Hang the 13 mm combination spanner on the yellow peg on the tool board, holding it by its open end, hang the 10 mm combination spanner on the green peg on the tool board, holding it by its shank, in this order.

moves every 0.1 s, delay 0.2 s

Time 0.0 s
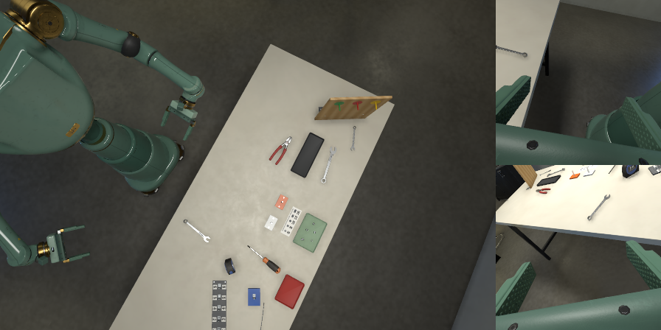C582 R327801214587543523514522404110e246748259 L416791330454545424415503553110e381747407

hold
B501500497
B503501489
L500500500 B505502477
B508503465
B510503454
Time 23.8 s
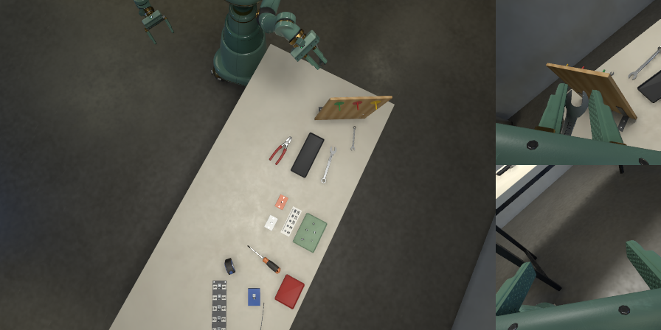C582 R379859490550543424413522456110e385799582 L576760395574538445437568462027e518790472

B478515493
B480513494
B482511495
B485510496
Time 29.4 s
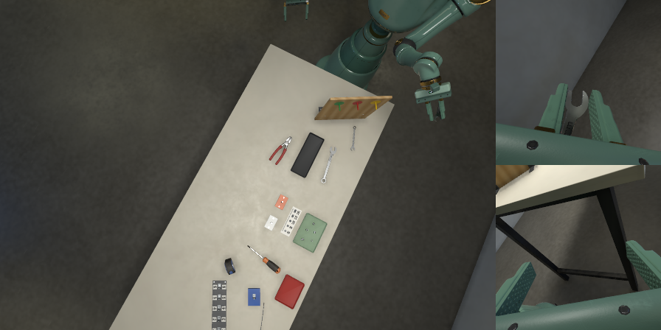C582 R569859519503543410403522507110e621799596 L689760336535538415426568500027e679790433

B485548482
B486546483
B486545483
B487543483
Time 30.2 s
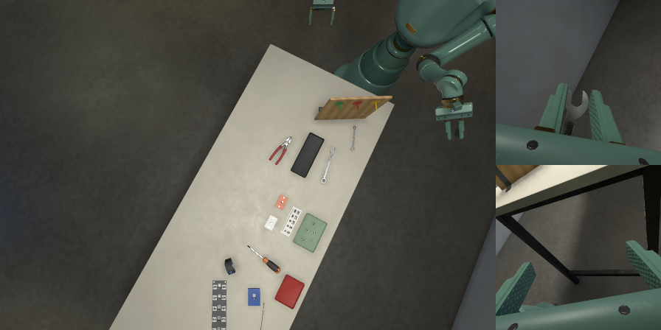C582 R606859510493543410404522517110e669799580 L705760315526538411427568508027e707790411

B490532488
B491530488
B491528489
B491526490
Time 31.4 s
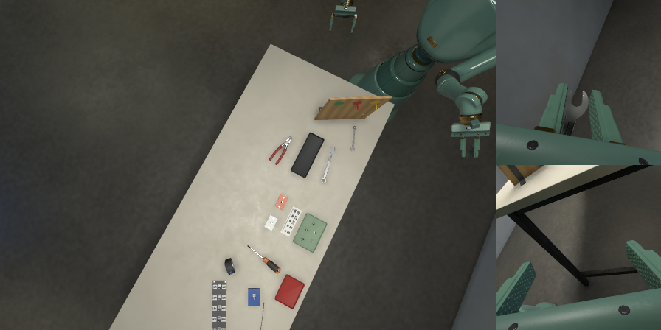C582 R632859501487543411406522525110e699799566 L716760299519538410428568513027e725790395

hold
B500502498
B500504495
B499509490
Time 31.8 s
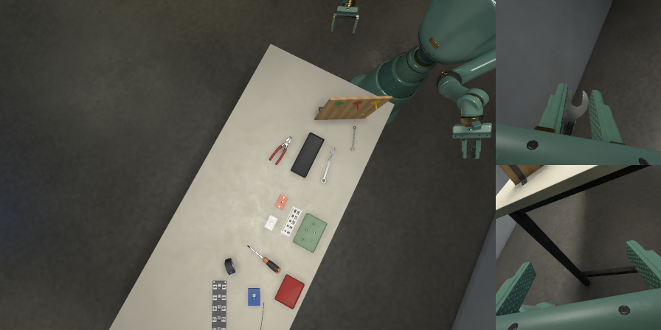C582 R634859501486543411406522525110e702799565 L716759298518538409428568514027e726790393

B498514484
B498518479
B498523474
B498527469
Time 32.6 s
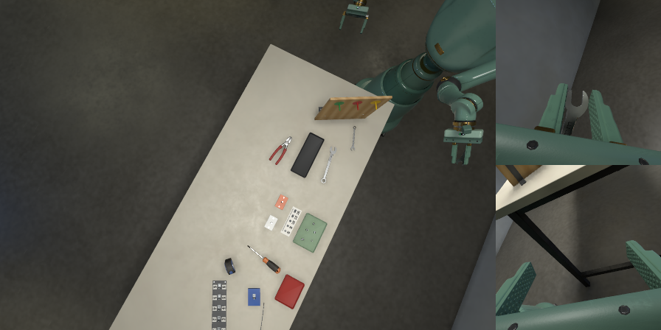C582 R648859503475543413410522537110e721799559 L703759292507538408430568523027e726790386

B497547447
B497549444
B497552440
B497555437
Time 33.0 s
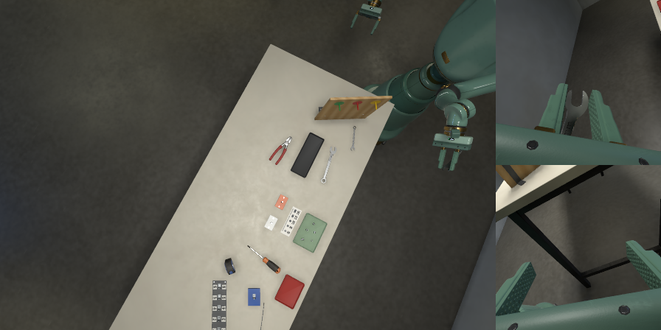C582 R666859503461543419417522552110e751799545 L686759285491538408435568534027e724790373

B497557435
B497558434
B497560432
B497562430
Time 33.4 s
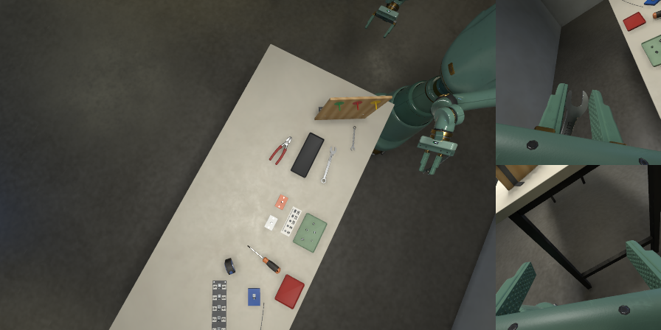C582 R684859501448543426427522564110e771799530 L668759282477538411441568544027e720790365

B497562429
B497562430
B497562429
B497562429
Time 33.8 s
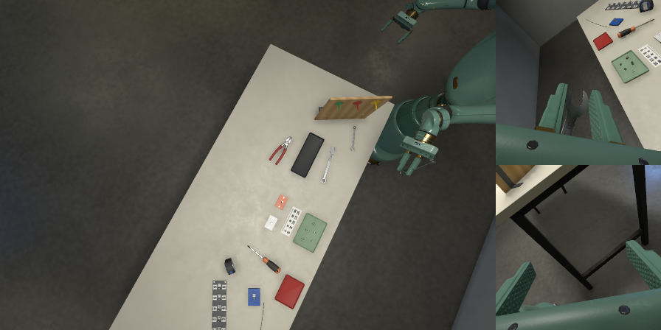C582 R708859492433543440443522579110e801799498 L643759283457538418453568557027e711790350

B497562430
B497560432
B497558433
B497557435
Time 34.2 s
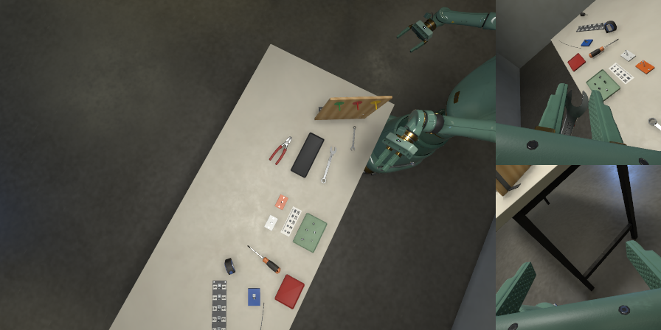C582 R727859480422543455461522589110e819799467 L620759288441538429465568565027e701790340

B497555437
B497552441
B496549444
B496547447
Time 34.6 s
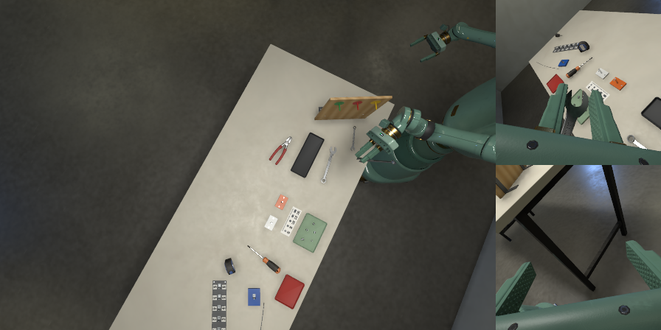C582 R741859466415543470477522595110e830799436 L602760297429538441478568570027e691790334

B497543451
B498540455
B498536459
B497532463
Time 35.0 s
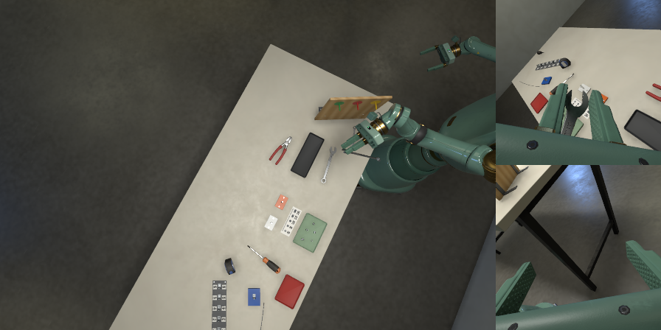C582 R750859455412543481490522597110e834799417 L590759305422538450487568573027e684790330

B497527468
B498523474
B499519479
B499515484
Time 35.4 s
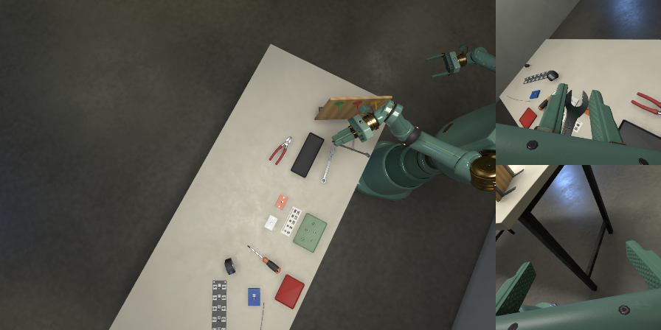C582 R756859444410543491501522598110e836799394 L581759313417538459495568574027e676790328

B499509489
B499504495
hold
hold
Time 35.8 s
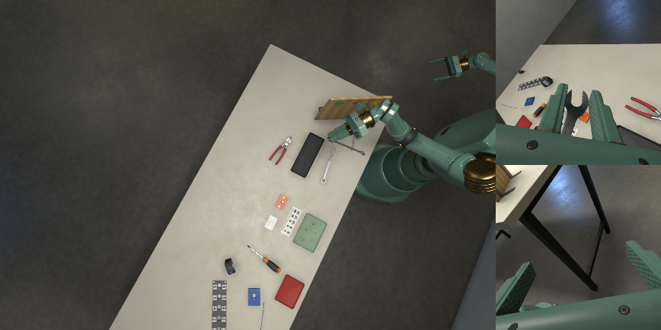C582 R758859441410543494504522597110e836799388 L578760316416538462498568574027e673790327

hold
hold
hold
hold
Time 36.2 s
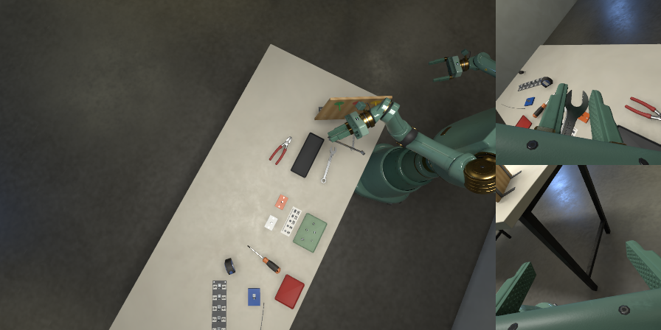C582 R758859441410543494504522597110e836799388 L578760316416538462498568574027e673790327

hold
hold
L505507501497503502500
L511515503494506504500
L517525505491510505500
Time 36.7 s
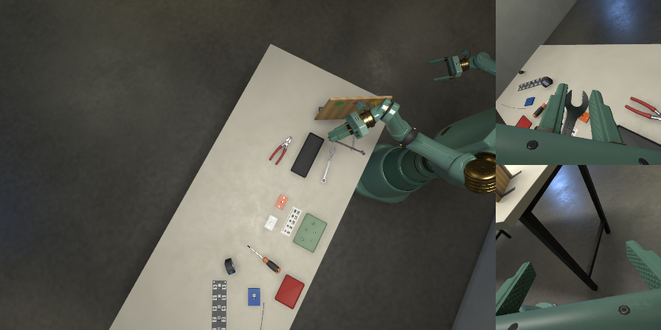C582 R758859441410543494504522597110e836799388 L579760317415537463498569573027e675792326

L521532507490512506500
L525539508489513506500
L528543509488514507500
L529543509488515507500
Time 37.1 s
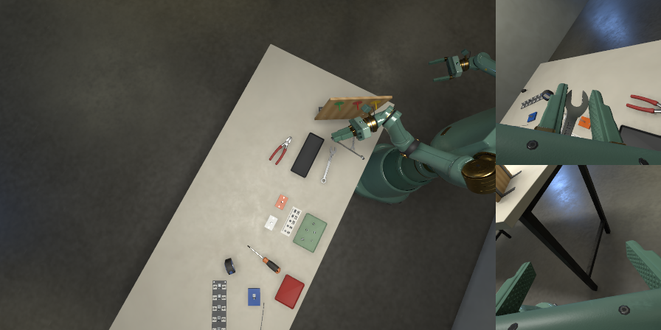C582 R758859441410543494504522597110e836799388 L586771319408526471502577564027e684803317

L528542509489516506500
L524534509489516506500
L519526509489516507500
L515518509489516507500
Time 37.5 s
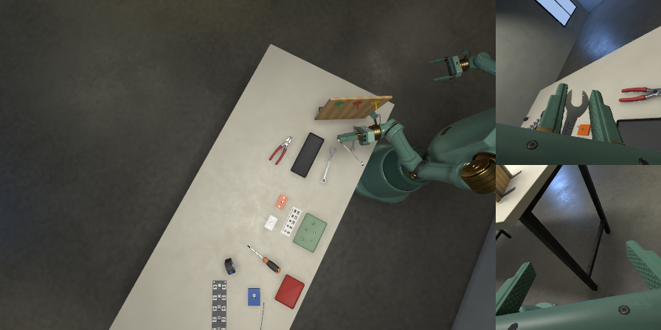C582 R758859441410543494504522597110e836799388 L599789324401513491507588547027e702816289

L513513509489515507500
L511508508490515507500
L510506507490516507500
L509503507489516507500
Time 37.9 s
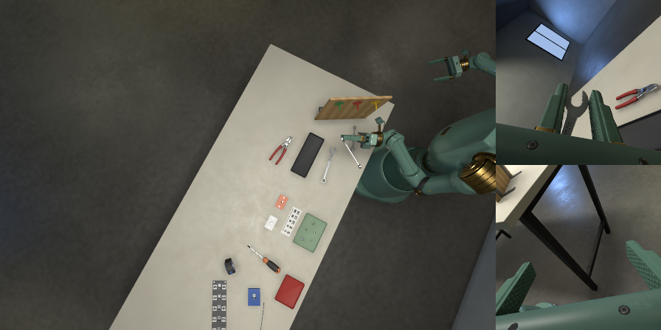C582 R758859441410543494504522597110e835799388 L604795328401503512506595531027e705817271

L508502507489516508500
L507500508490516508500
L507499507490516508500
L507498507489515507500
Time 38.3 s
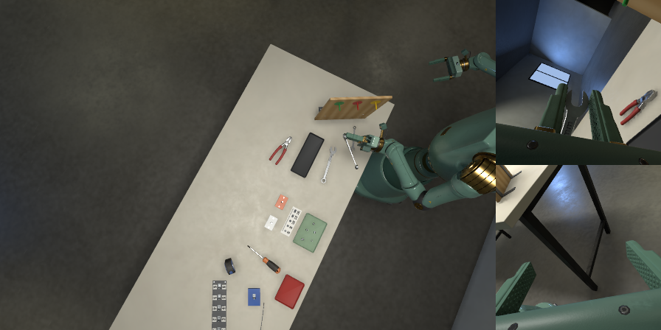C582 R758859441410543494504522597110e835799388 L608796331405497531502598517027e701815258

L506497507490515507500
L505496507490516508500
L505496506490516508500
L506495506489515508500e476478475
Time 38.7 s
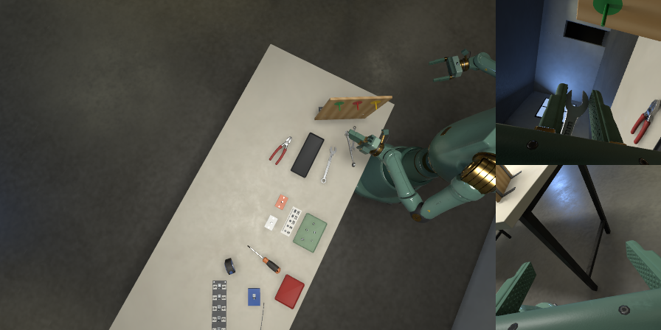C582 R758859441410543494504522597110e835799388 L611796334415493552494600503027e693809244

L506494506489515508500e475477477
L505493506490516508500
L504493506490516507500
L505494505490515507500
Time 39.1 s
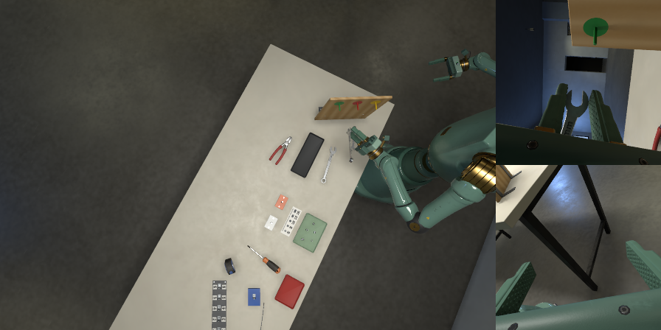C582 R758859441410543494504522597110e835799388 L613794337430494571482598491027e684800234

L505494505489515508500
L506495505489515509500
L506496505489515508500
L506498505490515508500
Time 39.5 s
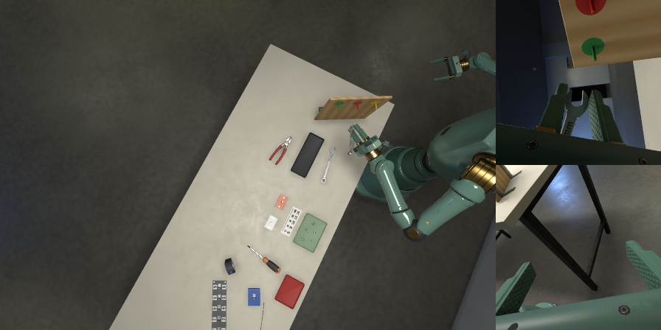C582 R758859441410543494504522597110e836799388 L615791339448499585468593482027e672788226

L507499505490515509500
L508500504490515509500
L509501504489514509500
L509503504489514510500
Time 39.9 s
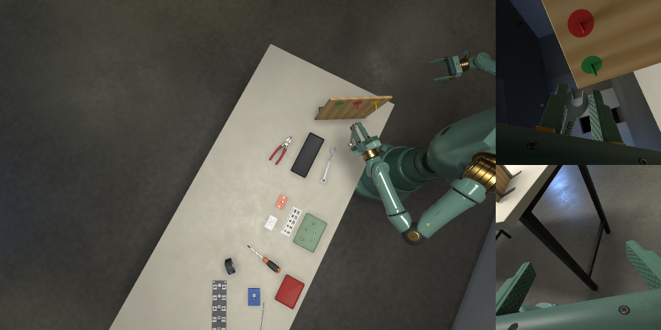C582 R758859441410543494504522597110e836799388 L618791342467507594452585477027e665778224

L510505504490514510500
L511508504490514510500
L512511504490513511500
L514515504490513512500e488489505
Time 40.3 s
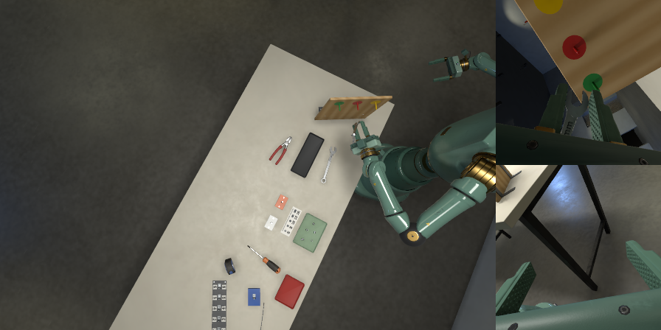C582 R758859441410543494504522597110e836799388 L622793343485518597436573476027e659772224

L516520503490512513500
L519528503491511514500
L523537503493510515500
L525545504494508516500
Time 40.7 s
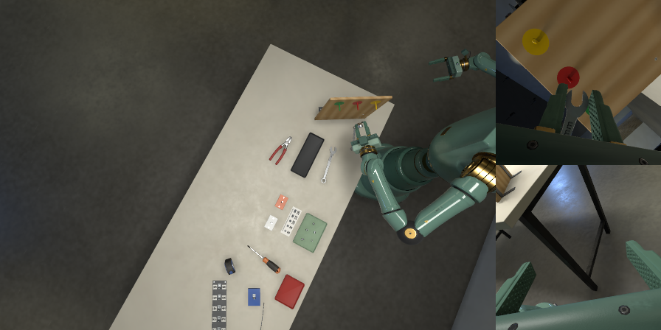C582 R758859441410543494504522597110e836799388 L630802345499532595419555481027e654768227

L526549505495507516500
L527551508496506516500
L526550511496507515500
L522542515494507514500
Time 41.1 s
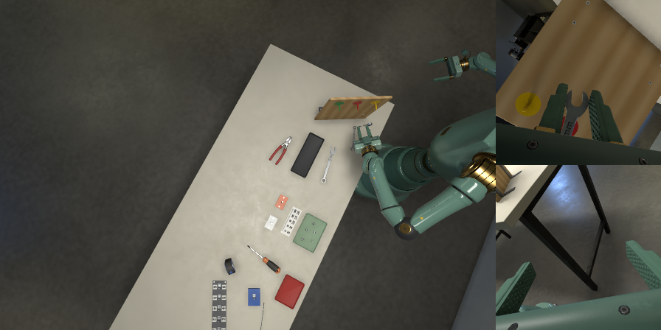C582 R758859441410543494504522597110e836799388 L640822348500538593407533487027e658779231

L516533519493507512500
L509521521493506509500
L505512519494505506500
L502504511496503503500
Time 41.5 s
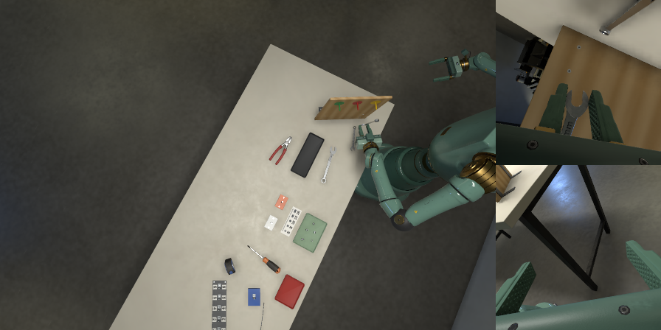C582 R758859441410543494504522597110e836799388 L647836356502546589401515495027e661790239

hold
hold
hold
hold
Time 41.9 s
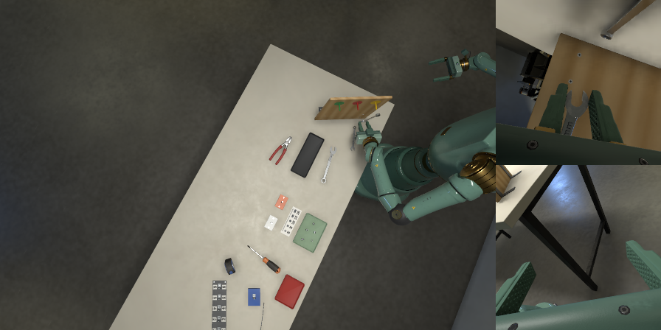C582 R758859441410543494504522597110e836799388 L647837359503549587401513497027e661793243

L500500500
L499500503
L498499508501500500500
L497498511
L498499511
L499500507
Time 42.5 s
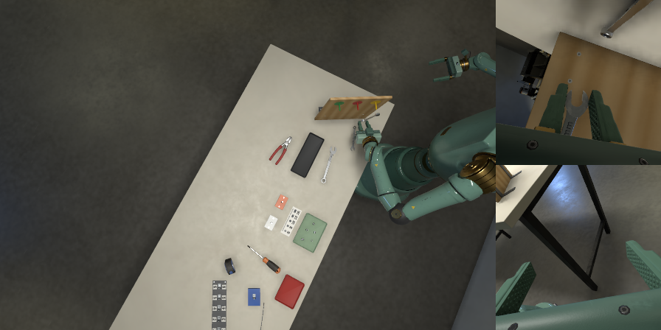C582 R758859441410543494504522597110e836799388 L647837360503548587401513497027e661793244

L500499503
hold
hold
hold
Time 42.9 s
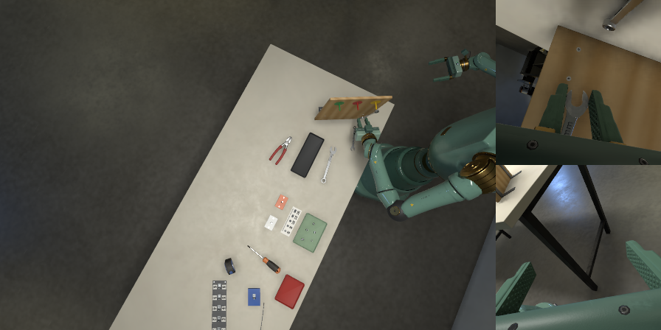C582 R758859441410543494504522597110e836799388 L646837363503548588401513497027e661795247

L500500501
L500499502500500499500
L500499503
L500499504
L500500505499500500500
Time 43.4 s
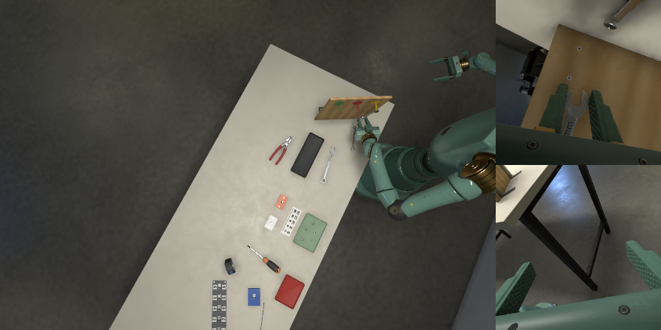C582 R758859441410543494504522597110e836799388 L646837364504548588401514497027e661795247

L499500505498500500500
L499499504496500500500
L500499503496500500500
L500500502496500500500
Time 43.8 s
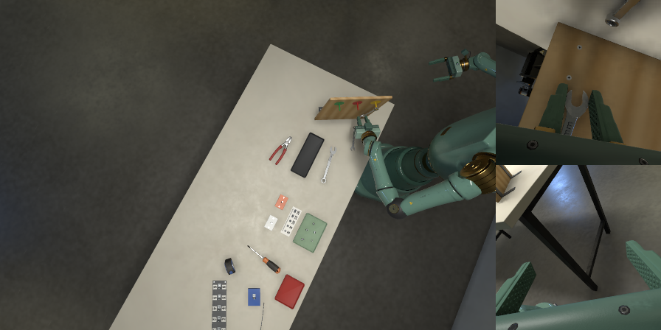C582 R758859441410543494504522597110e836799388 L646837366504550587401514497027e660796249

L500500501496500500500
L500500501497500500500
L500501500
L501502500
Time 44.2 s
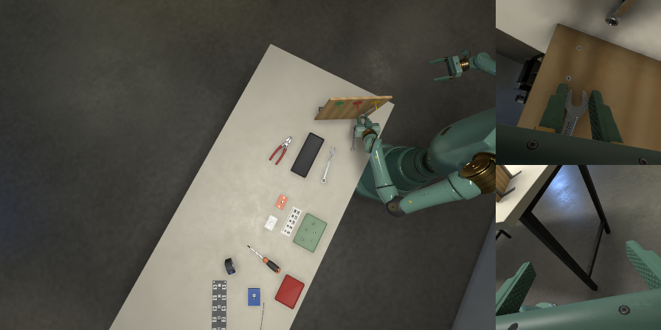C582 R758859441410543494504522597110e836799388 L646837367504555583401513496027e660797251

hold
hold
hold
L500500500500500500521
hold
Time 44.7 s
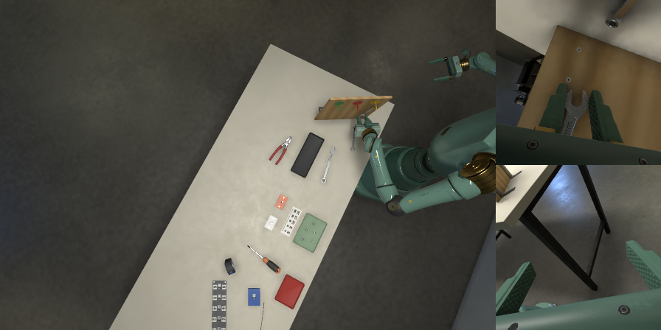C582 R758859441410543494504522597110e836799388 L646838367504556583401513496027e660797252

hold
hold
hold
hold
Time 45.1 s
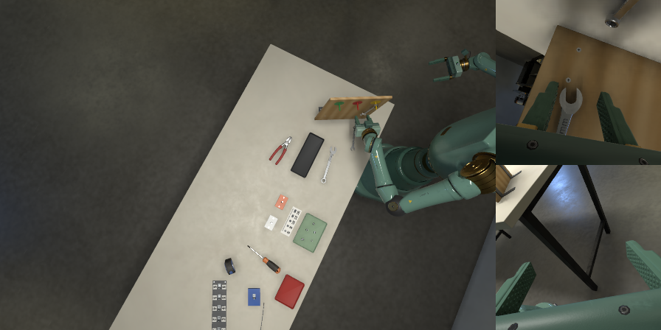C582 R758859441410543494504522597110e836799388 L646838367504556583401513496048e660797252

L500500495
L500500488
L501499479
L501499471
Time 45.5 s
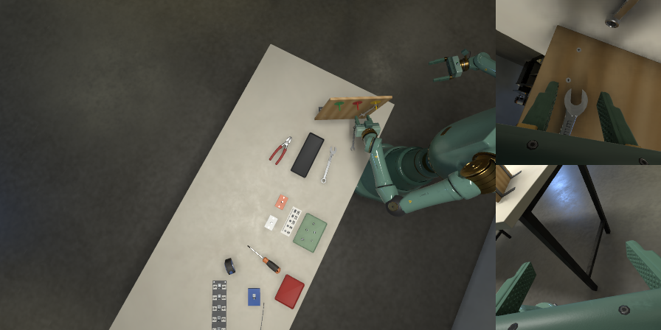C582 R758859441410543494504522597110e836799388 L646838366504556583401513496048e660796250

L501500467
L501500468
L501499476
hold
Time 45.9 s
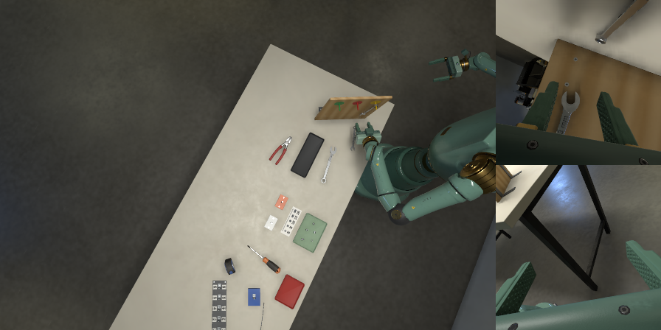C582 R758859441410543494504522597110e836799388 L647838355504556583401513496048e659791241

L500500498
hold
hold
hold
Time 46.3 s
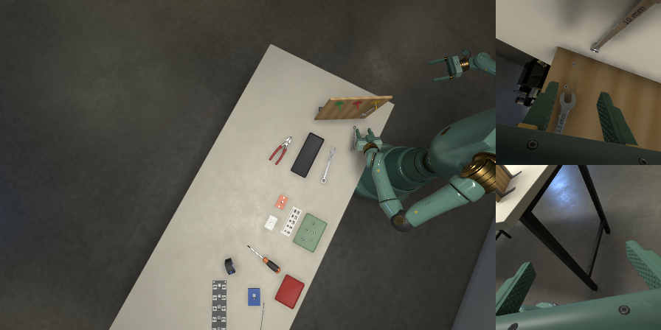C582 R758859441410543494504522597110e836799388 L647838349504556583401513496048e659786236

hold
hold
hold
hold
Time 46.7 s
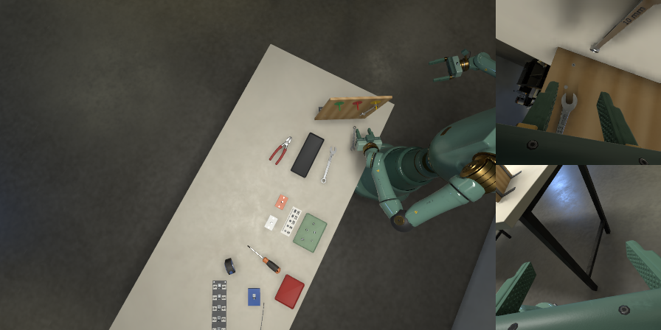C582 R758859441410543494504522597110e836799388 L647838349504556583401513496048e659786236

hold
L500500499496502501484
L500501498491503502500
L499502498487504502500
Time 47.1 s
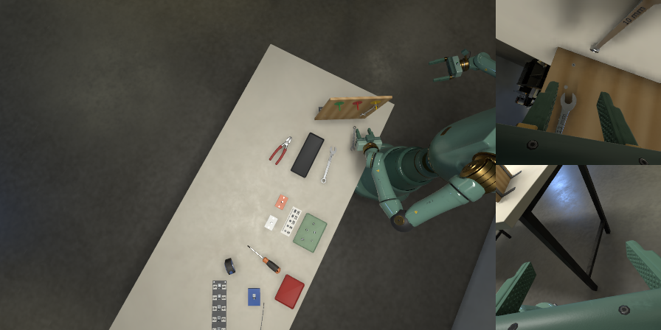C582 R758859441410543494504522597110e836799388 L647838349504556583401513496048e659786236

L499503497485505503500
L498504496483505504500
L497504495482505504500
L496502495482505504500
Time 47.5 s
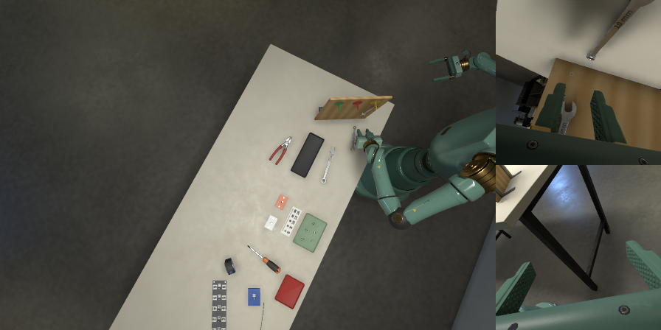C582 R758859441410543494504522597110e836799388 L647839348507569573400510500032e656785239

L496501496482505504500
L496501496481505504500
L495503495482505504500
L496511496484505504500
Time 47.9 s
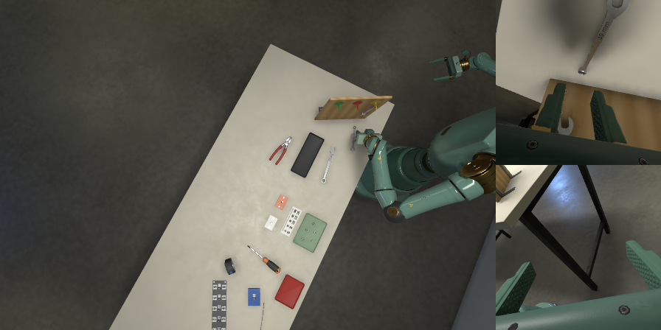C582 R758859441410543494504522597110e836799388 L645840346507585552400505505032e650784247

L497520496486504504500
L498524497490503503500
L499522498494502502500
L500514499
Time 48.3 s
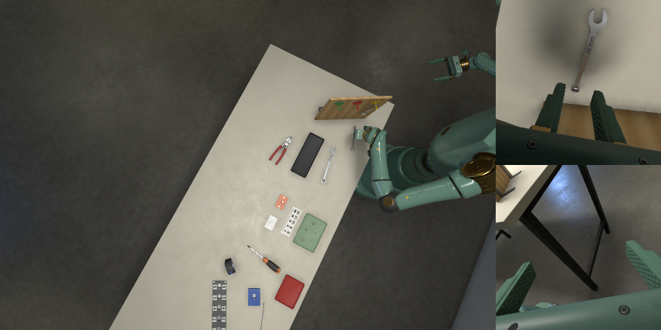C582 R758859441410543494504522597110e836799388 L643846345504596529401500512032e647787258

hold
hold
hold
hold
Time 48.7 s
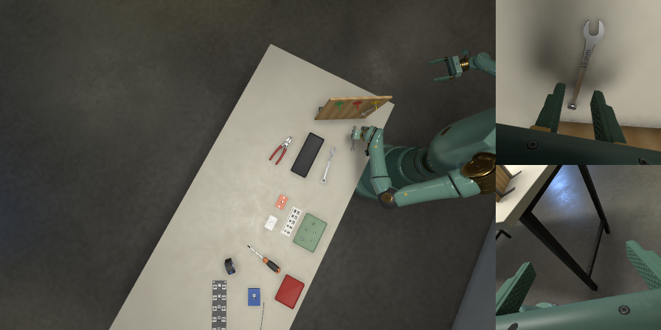C582 R758859441410543494504522597110e836799388 L643851344503597526401500513032e648789259

hold
L500502500
L501504501500499500500
L501505501
L500505501500499500500
L500505501
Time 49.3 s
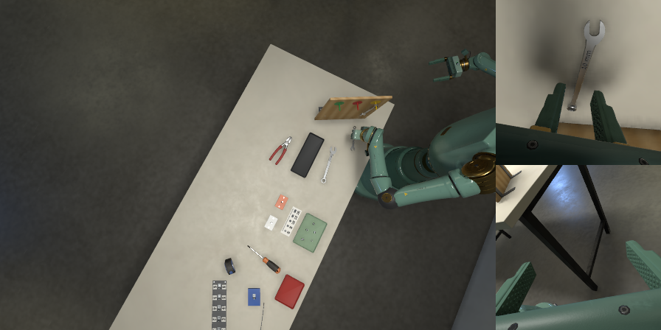C582 R758859441410543494504522597110e836799388 L643852345503597526401500512032e648789259

L501505501
L501505500
L500505500
L500505500
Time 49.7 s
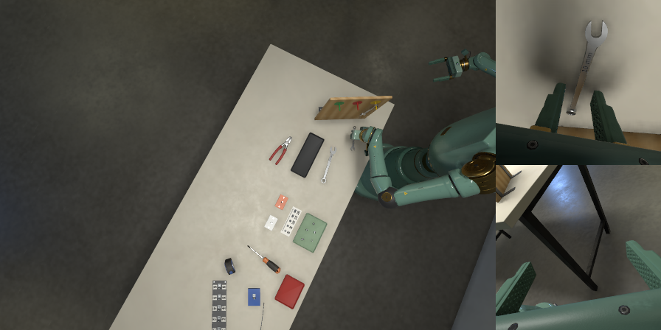C582 R758859441410543494504522597110e836799388 L643855345503597526401500511032e649790260

L500505500
L500505499
L500505499
L500505500
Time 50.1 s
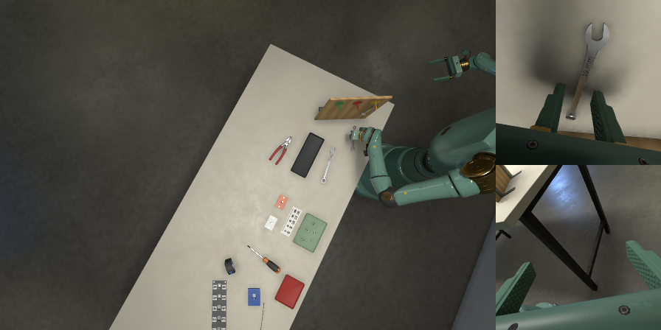C582 R758859441410543494504522597110e836799388 L643857345503597526401500511032e650791260

L500504500
L500504500
L500504500
L500500500
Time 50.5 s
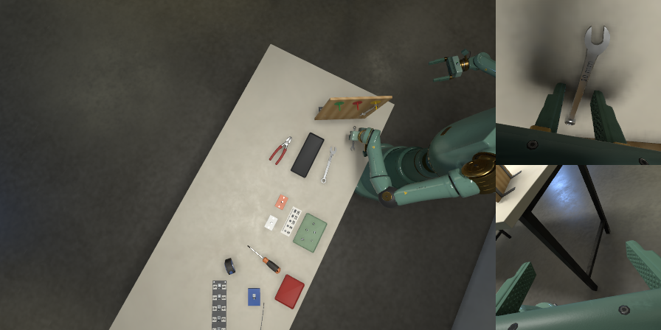C582 R758859441410543494504522597110e836799388 L643859345503597526401500511032e650792261

hold
hold
hold
hold
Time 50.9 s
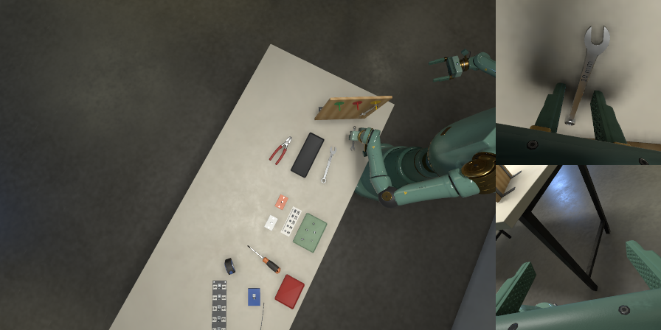C582 R758859441410543494504522597110e836799388 L643859345503597526401500511032e650792261

hold
L500499500
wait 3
L500500500500500500468
hold
hold
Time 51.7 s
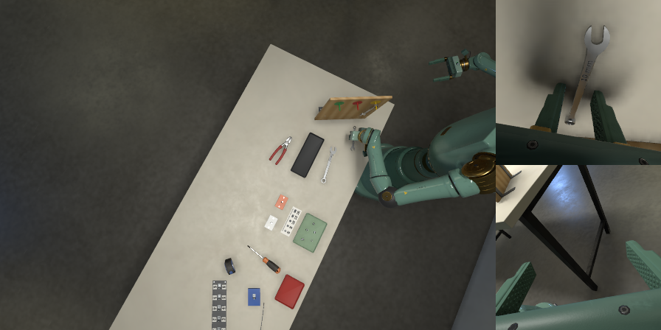C582 R758859441410543494504522597110e836799388 L643859345503597526401500511032e650792261

hold
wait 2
L501497499
L501493497
L500488494
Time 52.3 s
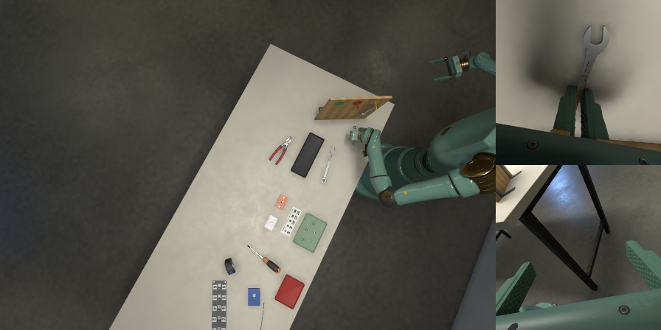C582 R758859441410543494504522597110e836799388 L643859345503597526401500511008e650792261

L500484492
L500480491
L500477490
L500477491
